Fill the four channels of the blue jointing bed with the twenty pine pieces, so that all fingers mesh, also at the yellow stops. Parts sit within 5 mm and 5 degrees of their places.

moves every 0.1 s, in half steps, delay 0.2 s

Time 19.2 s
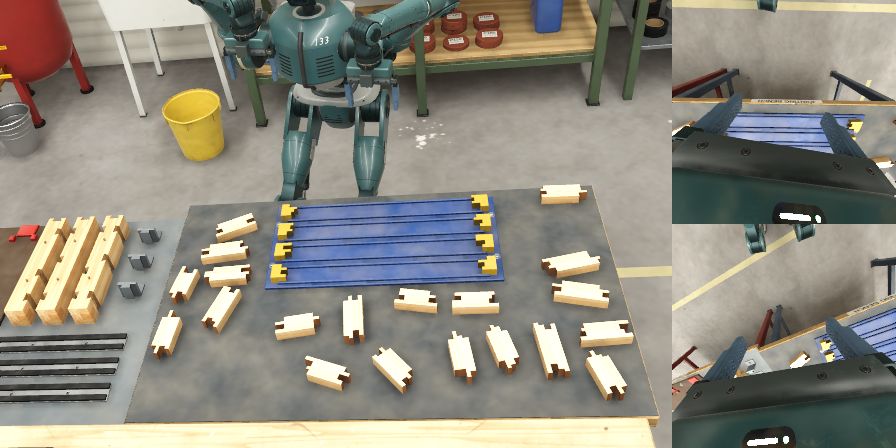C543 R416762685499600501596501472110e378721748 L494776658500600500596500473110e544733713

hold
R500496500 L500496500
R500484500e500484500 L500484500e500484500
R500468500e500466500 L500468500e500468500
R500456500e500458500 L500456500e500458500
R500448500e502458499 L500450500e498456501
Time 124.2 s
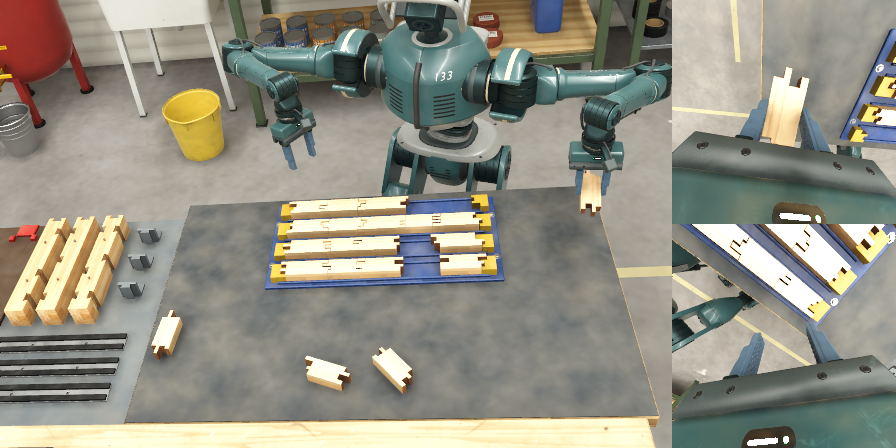C543 R442795635508599491428499430060e405755707 L614795575500600499402500519043e660760631

R412492608510522507500
R422496601508520506500
R435502587507516504500
R450508566507512502500e544498552
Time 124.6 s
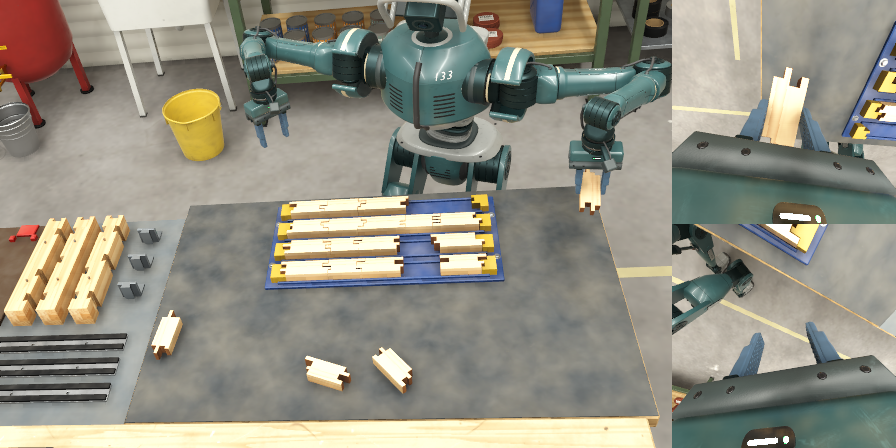C543 R423793659502600496417500444060e416762732 L614795576500600500402500519043e660760632

R467512545505508503500e533486536
R482508524
R493502506502502501500
hold
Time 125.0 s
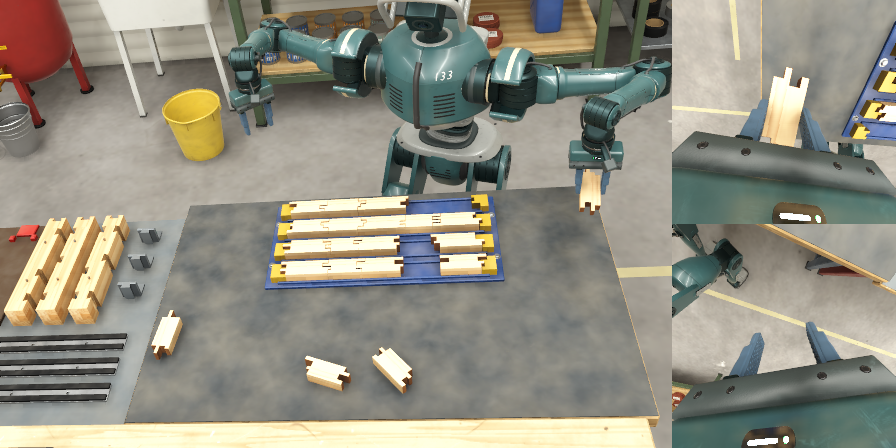C543 R412795673500600499412500452060e426763744 L614795576500600500402500519043e660760632

hold
hold
B499498503
B498496509
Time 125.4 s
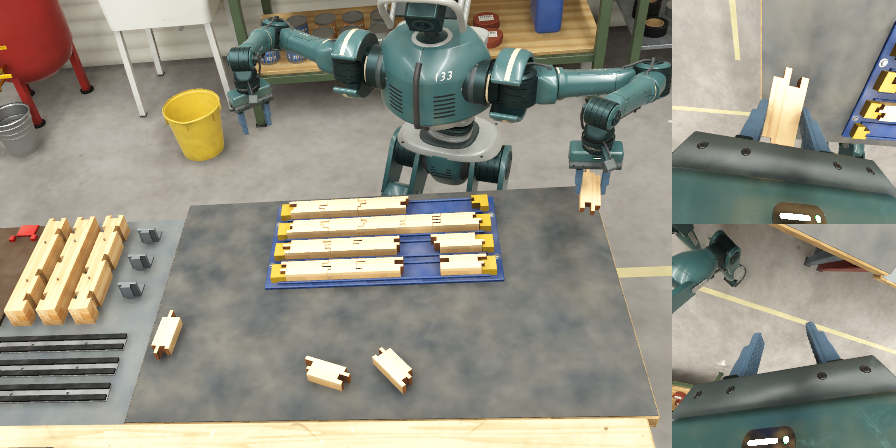C543 R412795674500600500412500452060e426762744 L614795576500600500402500519043e660760632

B496493515
B495489521
B493486527
B492483533
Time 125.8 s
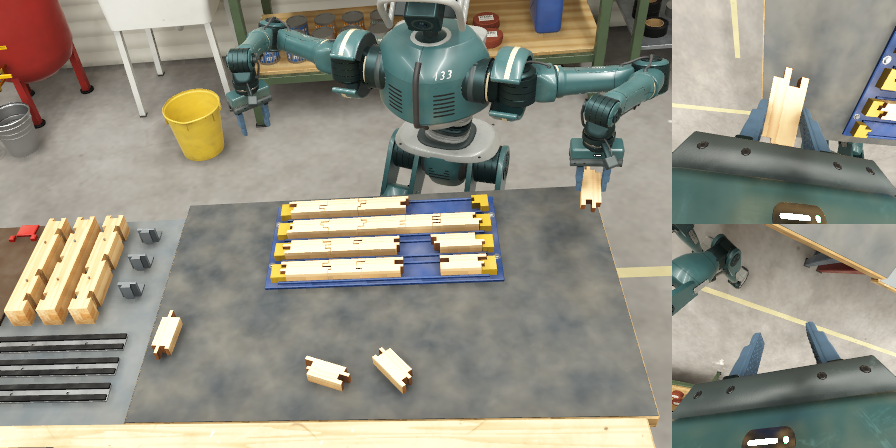C543 R411795672500600501413500450060e423762743 L615795580500600500401500517043e660760636

B491481539
B490478545
L500500500 B488475550
B487473554
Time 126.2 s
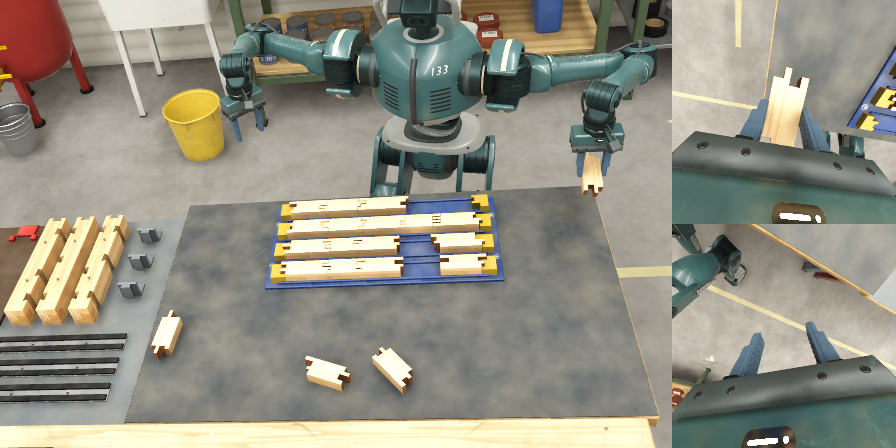C543 R406795666500600500418500442060e412762738 L619795594500600500400500507043e658760655

B487471558
B486468563
B485466567
B484465570
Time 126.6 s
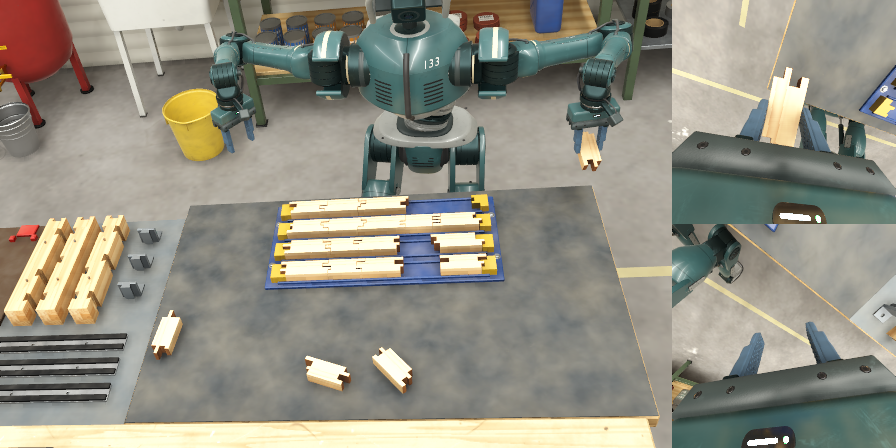C543 R401795655499600500429500430060e395762726 L623795618500600500400500491043e652760685

B484464572
B484462576
B484461577
B483460578
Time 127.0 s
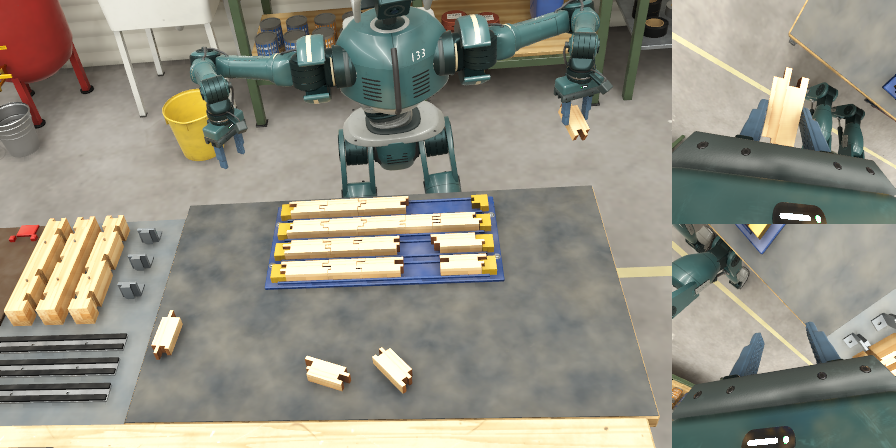C543 R397795639499600500446500416060e376762707 L622795650500600500405500470043e635760721

B482460579
B482460580
B483459581
B483459580
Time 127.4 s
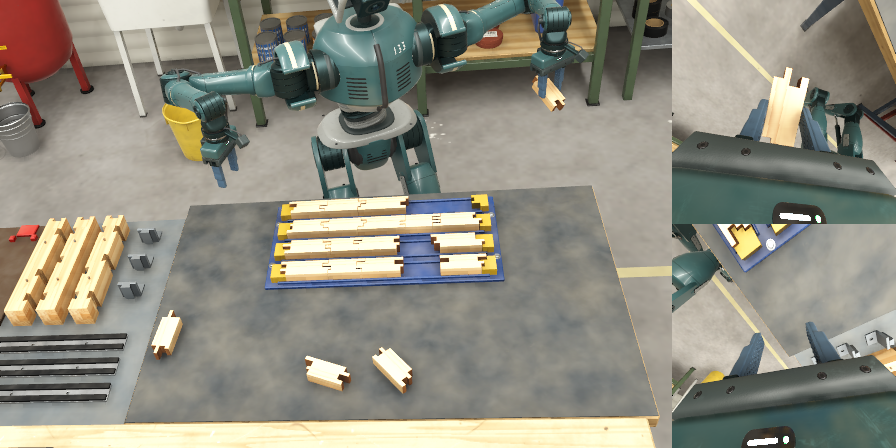C543 R396795620499600500467500406060e360762682 L612795684500600500415500448043e608760757

B483460579
B483462576
B483462575
B484463573
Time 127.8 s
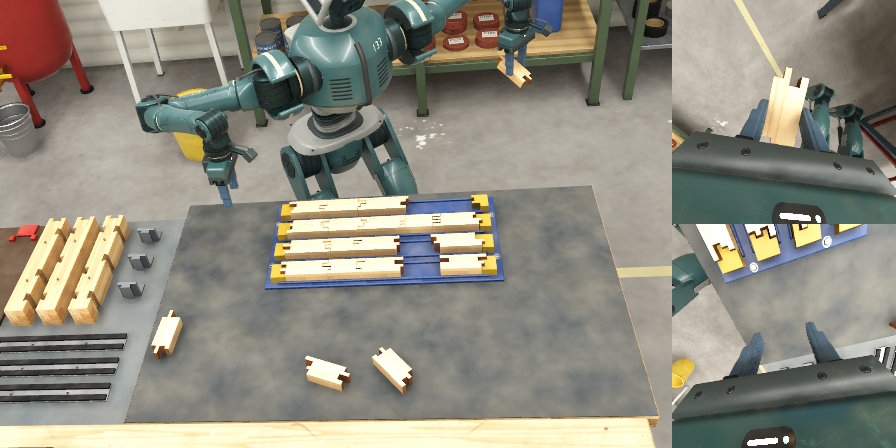C543 R400795602499600500491500400060e350762653 L594795716500600500430500429043e573760786

B485465571
B485467566
B486469562
B487471558
